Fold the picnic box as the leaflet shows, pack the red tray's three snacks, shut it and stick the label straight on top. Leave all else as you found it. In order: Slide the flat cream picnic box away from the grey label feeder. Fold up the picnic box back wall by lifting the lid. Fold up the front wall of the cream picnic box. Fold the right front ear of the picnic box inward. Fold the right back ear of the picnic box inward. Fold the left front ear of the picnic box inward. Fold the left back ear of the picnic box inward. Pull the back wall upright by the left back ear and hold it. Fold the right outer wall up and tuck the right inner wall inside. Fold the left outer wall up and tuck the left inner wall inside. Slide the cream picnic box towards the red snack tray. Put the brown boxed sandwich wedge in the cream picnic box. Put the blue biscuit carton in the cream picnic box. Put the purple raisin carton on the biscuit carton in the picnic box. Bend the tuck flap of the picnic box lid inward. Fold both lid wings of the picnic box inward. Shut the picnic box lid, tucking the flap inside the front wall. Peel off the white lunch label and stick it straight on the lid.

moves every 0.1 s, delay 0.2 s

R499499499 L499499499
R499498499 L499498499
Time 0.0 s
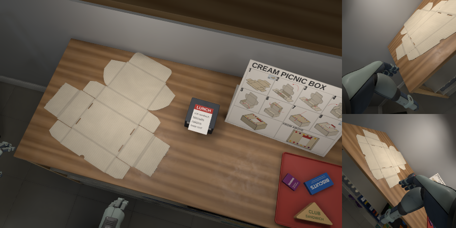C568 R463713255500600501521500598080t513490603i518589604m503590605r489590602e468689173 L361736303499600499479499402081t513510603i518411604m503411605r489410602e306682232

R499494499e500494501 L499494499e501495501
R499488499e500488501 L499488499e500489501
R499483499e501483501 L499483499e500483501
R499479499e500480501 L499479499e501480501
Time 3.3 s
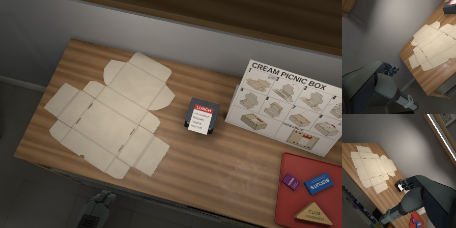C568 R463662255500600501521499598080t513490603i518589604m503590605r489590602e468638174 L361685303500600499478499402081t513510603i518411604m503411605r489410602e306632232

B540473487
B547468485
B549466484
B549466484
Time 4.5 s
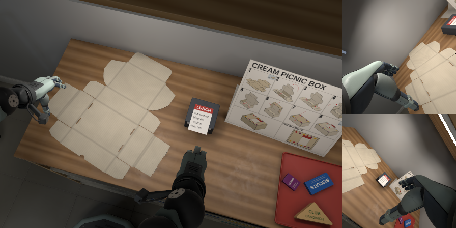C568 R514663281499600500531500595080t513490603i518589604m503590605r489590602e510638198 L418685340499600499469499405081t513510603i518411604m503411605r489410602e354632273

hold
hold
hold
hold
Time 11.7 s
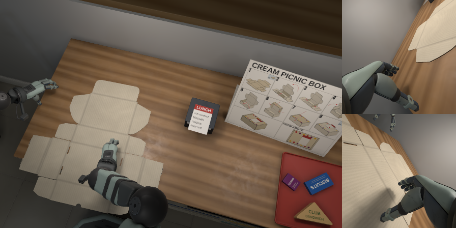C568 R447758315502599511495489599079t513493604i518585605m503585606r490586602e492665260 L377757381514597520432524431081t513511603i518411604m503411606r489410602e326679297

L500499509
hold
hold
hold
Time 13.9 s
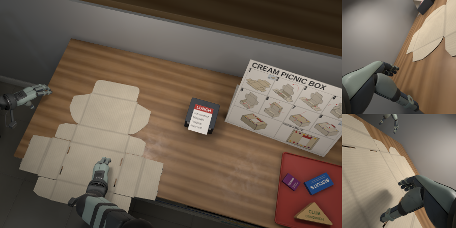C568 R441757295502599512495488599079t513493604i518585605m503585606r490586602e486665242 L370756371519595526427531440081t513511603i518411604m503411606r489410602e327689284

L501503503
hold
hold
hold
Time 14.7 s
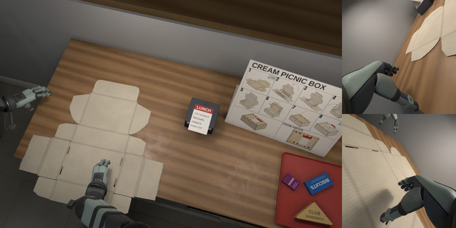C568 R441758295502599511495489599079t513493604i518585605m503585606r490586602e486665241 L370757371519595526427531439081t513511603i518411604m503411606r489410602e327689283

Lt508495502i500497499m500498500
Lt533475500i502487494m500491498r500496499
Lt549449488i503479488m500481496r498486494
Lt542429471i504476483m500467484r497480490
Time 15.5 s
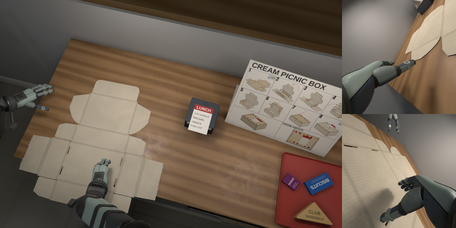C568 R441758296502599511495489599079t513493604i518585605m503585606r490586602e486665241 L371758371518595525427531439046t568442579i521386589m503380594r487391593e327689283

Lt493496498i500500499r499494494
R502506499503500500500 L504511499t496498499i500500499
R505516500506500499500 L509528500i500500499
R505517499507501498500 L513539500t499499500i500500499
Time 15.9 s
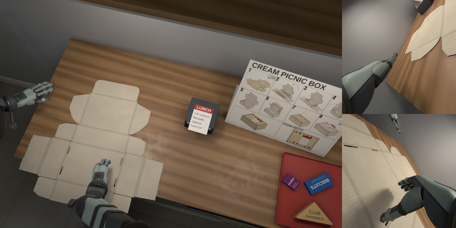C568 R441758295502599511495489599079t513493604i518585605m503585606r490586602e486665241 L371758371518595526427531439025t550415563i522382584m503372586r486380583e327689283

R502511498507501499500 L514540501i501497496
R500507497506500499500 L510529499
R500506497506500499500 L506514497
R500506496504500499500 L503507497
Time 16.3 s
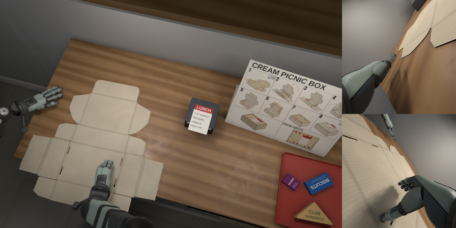C568 R442764296504598520496480598079t513493604i518585605m503585606r490586602e486670244 L375773372518595525427530439023t547413563i522384586m503371586r485378582e335702285

Rt500502501 L504506498
Rm501500500 L511504497
L520501494
L526499493
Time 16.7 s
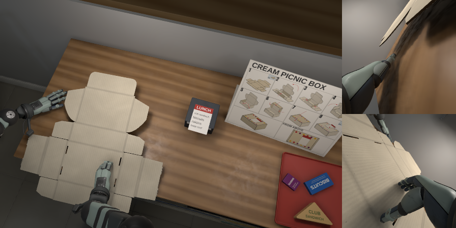C568 R442765296505597526495475597079t512493604i518585605m503585605r490586602e485672245 L378779372519595525427531439023t547413563i522382585m503371586r485378582e338708284

L527498493i500497496
R501505500495499501500 L519499494
R501508501488499502500 L508499497i500498497
R501509502484500503500
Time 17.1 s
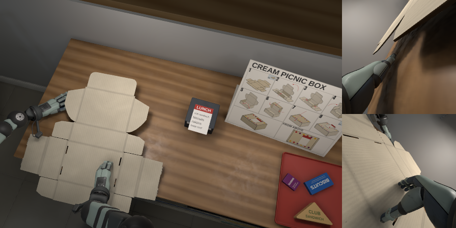C568 R442765296505597525495475597079t512493604i518585605m504585605r490586602e485672245 L387779369519595525427531439024t547413563i522382584m503371586r485378582e341705285

R501511501483500504500t501502501 L500499499
R502510500487500503500
R502508498494499502500m501500500 Li501497496
hold
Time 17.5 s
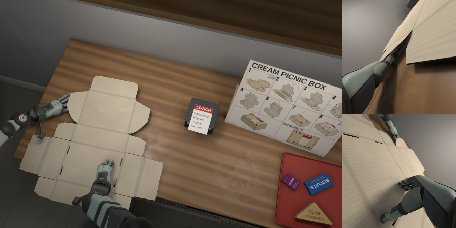C568 R442766297500600502496498600080t512492604i518585605m503585604r490586602e486670244 L389779369519595525427531439023t547413563i522382584m503371586r485378582e341705286

Rm500501501 Li501497495
R500508497497500500500m500501502 Li501497495
Rt501503501 Li501497494
Li501497494
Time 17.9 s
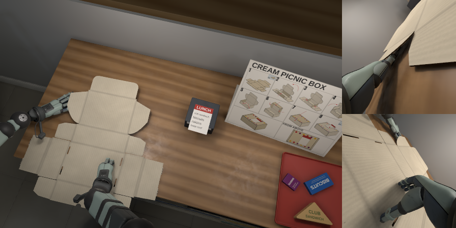C568 R442766297499600502496498600079t513493604i518585605m503585604r490586602e486670243 L389779369519595525427531439024t547413563i522381584m503371586r485378582e341705286

L504498499500503498500i501497494
Rm501501502 L509497497499505496500i500498494
L513497496499506494500
L514496496499507493500
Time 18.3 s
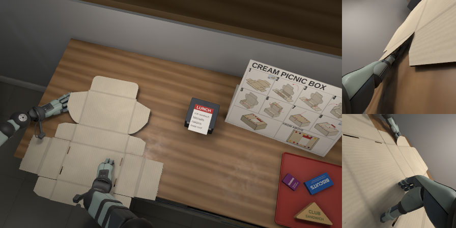C568 R442766297499600502496498600079t512493604i518585605m503585604r490586602e486670244 L389779369520595525426532440024t547413563i522380582m503371586r485378582e342706285

Rm501502502 L516490495501509493500i501496493
L522482492503512493500i501498498
Rm501502502 L522477490504514493500
Rm501502502 L519475489504515494500i501501502
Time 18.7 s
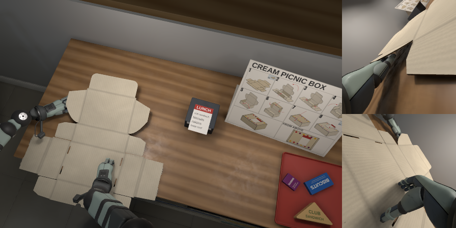C568 R442766297499600502496498600079t513493604i518585605m503585604r490586602e486670244 L395776367532592521424539448025t547413563i522378577m503371586r485378582e344712285

R500509496m502502502 L514474486503516496500i501501503
L509472483501516498500i500502504
Rm503502502 L504472479500516502500t503501499i499502504
Rt499502500m504502502 L502475475499517505500
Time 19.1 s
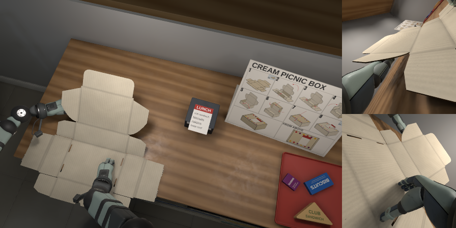C568 R442766297500600502496498600079t514494605i518585605m502585605r490586602e486670244 L403766362545588517418548468025t544412563i523378577m503371586r485378582e346712285

L501478471498516507500t504501499
Rm504501502 L501480469499516509500t503500499
L499484467499514509500t503500499
L497489465499511509500e490458496
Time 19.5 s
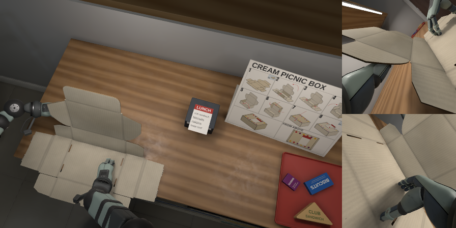C568 R443766297500600503497497600078t514494604i518585605m503586606r490586602e486670244 L404754350541591503409541492025t546413563i522379581m503371586r485378582e341696286

Rt498501500 L494495465500508510500t503501499e490458494
L492501467500506509500t504501499e496465493
L495503485500502504500e499486497
Rt498500500m504501501 L501502510500497498500
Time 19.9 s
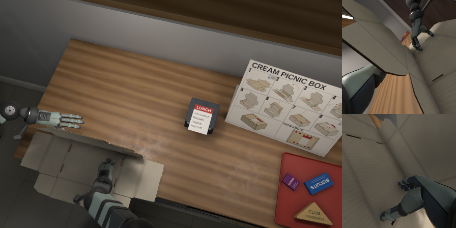C568 R443766297500600503497497600078t513494604i518585605m503586606r490586602e486670244 L402751337530595498405530505024t546412562i522380581m503371586r485378582e337681285

Rm504500501 L502502525500494495500
L502502528500493493500t502501501
L501505526500491493500
L499508523500490495500
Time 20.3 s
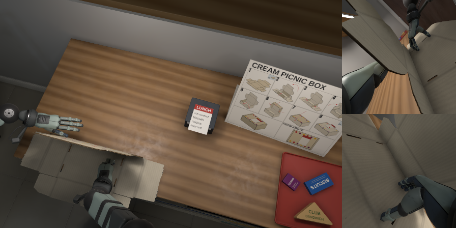C568 R443766297500600503497497600078t513494604i518585605m503586606r490586602e486670244 L401751338530596499404530502024t548412561i522380581m503371586r485378582e337682285

L498510521501489495500t502502501
Rt498500500m503501500 L498510520501489495500t501501501
L496512519501489496500
L494514517502489497500t499500500
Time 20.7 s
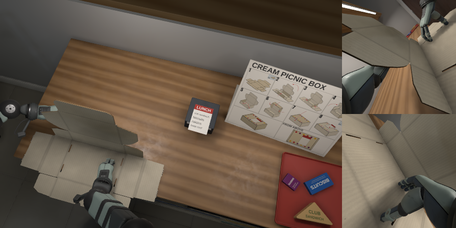C568 R443766297500600503497497600079t513494604i518585605m503585606r490586602e486670244 L401755350538592505409539486026t549414562i522380581m503371586r485378582e339695286

Rt499500500m503500501 L493516515502489497500t501500500
L493515514501490496500t499500500
L488519515500488498500
Rm503499502 L480525516500486501500t498499500
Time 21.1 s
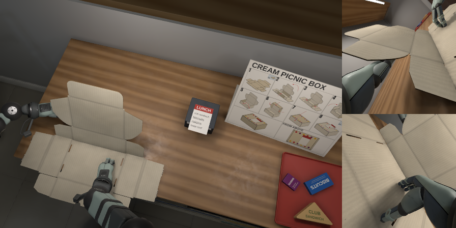C568 R443766297500600502497498600079t512493604i518585605m504586604r490586602e486670244 L399760357541590512414543474026t549414563i522380581m503371586r485378582e339701286

L468520513500488502500
L457508508500492501500
Rt500500499m502499502 L453495501500495501500
L456487493499499502500
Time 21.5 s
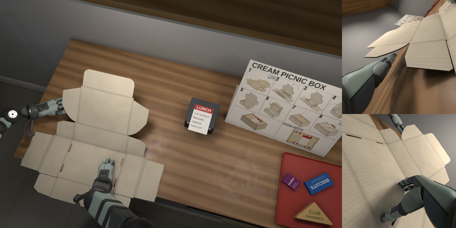C568 R443766297499600502497498600079t512494604i518585605m504586605r490586602e486670244 L390770364539590519420543459025t548413563i522380581m503371586r485378582e339709284

Rm502499502 L467476483499503503500
Rt500501500 L480469473498506505500
Rt500502500m502498502 L492467465497508506500
Rt501503501 L500470460496509507500e481447485
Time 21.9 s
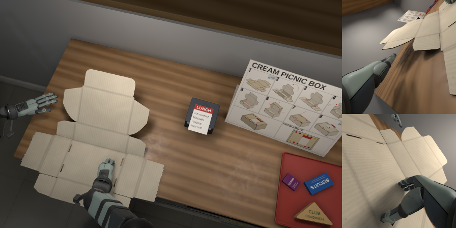C568 R442766297500600503497497600080t512493603i518585605m504586605r490586602e486670244 L371762360535592519419540457025t547413563i522380581m503371586r485378582e323694281

Rt501504501 L510477457496510508500e489453486
L520485457496510509500e501459490
Rt501504501m502497502 L525490458496510510500e508463492
L526494460496510509500e513469494
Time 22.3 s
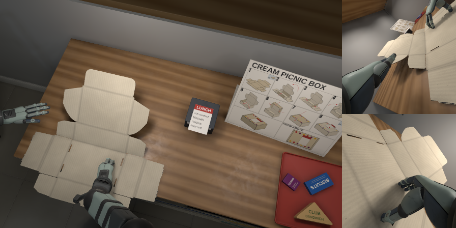C568 R443766297500600502496498600079t512494604i518585605m504587605r490586602e486670244 L370752345529595511411531466025t547413563i522380581m503371586r485378582e317677276

L519496472497507506500e512480497
Rm502496503 L510498486e506491499
hold
R499509497
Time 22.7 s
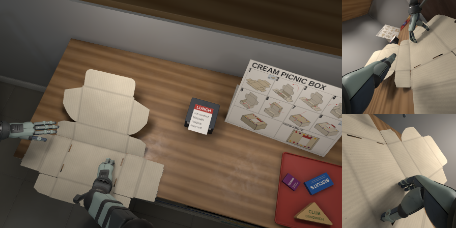C568 R443766297500600502496498600079t513494604i518585605m504587605r490586602e486670244 L380749328517598504404518477025t547413563i522380581m503371586r485378582e321664273

hold
Rm502496501 L501500500500500501500
hold
hold
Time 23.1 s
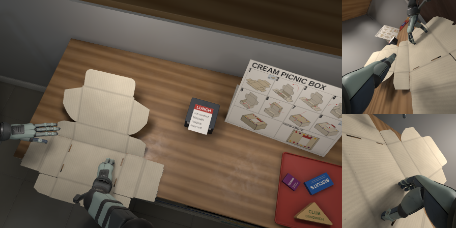C568 R442766297500600503496497600076t513496604i518585605m504585606r490586602e486670244 L380749327517598503404518477025t547413563i522380581m503371586r485378582e321663273

Lt504503501i500502503m500501500
Rm501497501 Lt517520512i498510510m500507506r500503503
Lt516545528i497518517m500518514r502510510
Lt495568538i496526518m500528516r503522517
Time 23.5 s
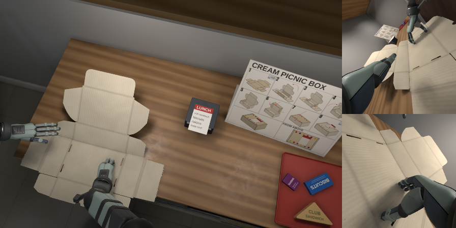C568 R443766297500600503496497600077t513496604i518585605m504585605r490586602e486670244 L380749327516599504404517477025t548413563i522380581m503372586r485378582e322663273

Lt456579531i497519512m500530513r504526516
Lt454559517m500522507
Lt466533503i499507503r501512505
Rm502496502 Lt486515497i500505502
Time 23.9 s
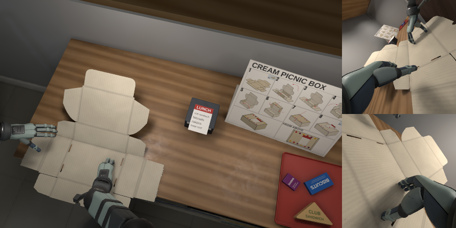C568 R442766297500600502496498600077t513496604i518585605m503586605r490586602e486670244 L380749327516599504404517477062t551475601i518404601m503399603r488398597e322663273

Lt491506498m500502500r500503501
hold
Rt501502500
hold
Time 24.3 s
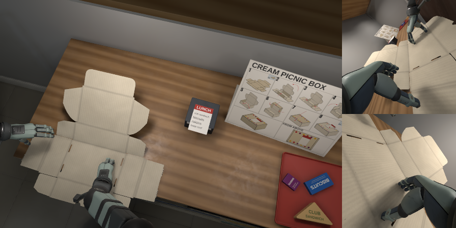C568 R442766297500600502496498600077t513496604i518585605m503586605r490586602e486670244 L380749327516599504404517477081t516509604i518410604m503410606r489409602e322663273

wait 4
Rm501495502
hold
hold
hold
L514503494500502502500t500498501i500502501m500502500r500502500
L528506489499504504500t500496501i500504502m500501500
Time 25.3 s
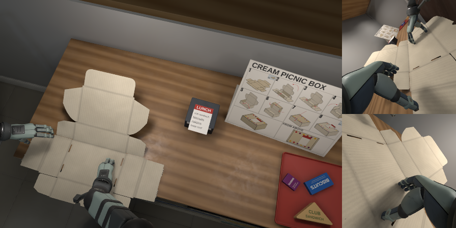C568 R442766297500600502496498600076t513496604i518585605m503586605r490586602e486670244 L380749327516599504404517477081t512510603i518411604m503411605r489410602e322663273

L535507487499504504500m500504500r500504500
L534507487499504504500t500490502i500508501m500501500r500506500
L532507486499504505500t501500500i500501500r500501500
L533507486499504505500t500498500i500503500m500503500r500502500
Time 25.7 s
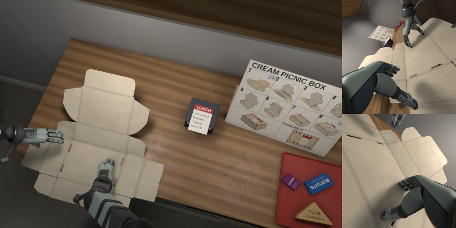C568 R442766297499600502496498600076t513496604i518585605m503586605r490586602e486670244 L391751323512599502402512482081t512507604i518414605m503413605r489413602e329661275

Rm502494501 L533506487500504504500i500502500m500505500r500504500
L532507487500504504500t500497500i500504500
L530509488499503504500t500499500i500503500m500505500r500505500
L526512490499503504500t500498499i500503499m500505500r500505500
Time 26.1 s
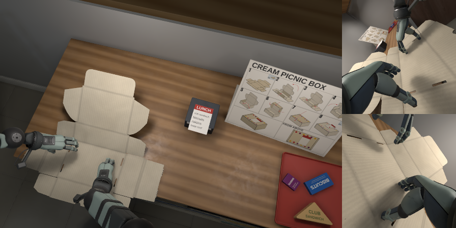C568 R442766297499600502496498600076t513496604i518585605m503586605r490586602e486670244 L405754317504600500401504488073t513504605i518419606m503417605r489418602e341660278

Rm501494502 L516519493t500497500i500503500m500505500r500505500
L508524496i500504500m500505500
L502521499t500496500
L500515500
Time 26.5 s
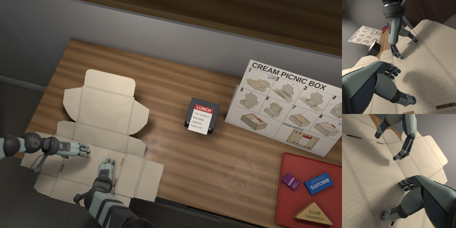C568 R443766297499600502496498600076t514496604i518585605m504586605r490586602e486670244 L414761313500600499400500491065t513501605i518423605m503422605r489424602e352662280

L500512500t500497500
R499507495t500504502i500498500m501491502r500498500 L500511500t500493500i500504500m500503500
R499495493502500500500m501490502 L499509499500500501500t500484500i500509500m500504500
R497482490508500500500t499502501i500498500m501494501e507491493 Lt500480500i500510500m500505500
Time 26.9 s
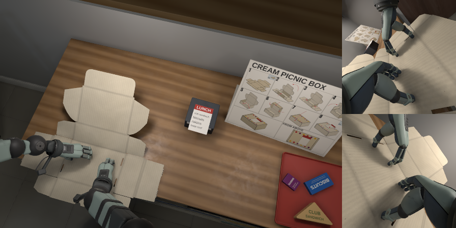C568 R443766297499600502496498600076t513497604i518585605m503586605r490586602e486670244 L415767313501600499400501491060t513498605i518426606m504426605r489424602e353667283

R495479486514495503500t500498499m499502499r500497500 Lt500483500i500508500m500503500
R492486478516489506500t500504500i500496501m499502499r500497500 Lt500488500i500505500m500501500
R493493476516488506500t500497499i500498500r500499500 Lt500493499i500501500m500498500
R494496478514489506500t500499500i500499500m500500499r500499500 Lt500497500i500499500m500497500
